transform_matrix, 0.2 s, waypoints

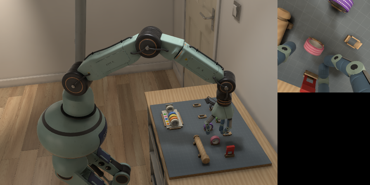R 597 -49 91, 0 1 -100, 97 25 0, 34, tips 0 -58 147, 8 4 147, -7 4 147. Base. Camera 416 -1188 1041, -13 83 -55, 99 12 -6
matrix: -0.252 0.968 -0.003 0.597 0.968 0.252 0.007 -0.049 0.008 -0.001 -1.000 0.091; gripper: 0.034; thumb: 0.000 -0.058 0.147; index: 0.008 0.004 0.147; middle: -0.007 0.004 0.147
base: 0.000 0.000 0.000

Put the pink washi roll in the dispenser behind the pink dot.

matrix: -0.251 0.968 -0.003 0.598 0.968 0.251 0.007 -0.049 0.007 -0.001 -1.000 0.082; gripper: 0.033; index: 0.007 0.004 0.147; middle: -0.006 0.004 0.147
